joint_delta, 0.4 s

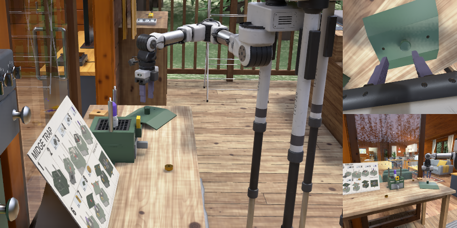R joints 87 93 -90 120 -87 89 -104, 614 -193 902, 0 0 -100, -68 -73 0, 52. Torso joints 632. Base. Camera 1023 1637 1504, -25 -91 -34, -96 27 1

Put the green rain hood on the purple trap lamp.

R519485479495476491489500 T496 B500500500
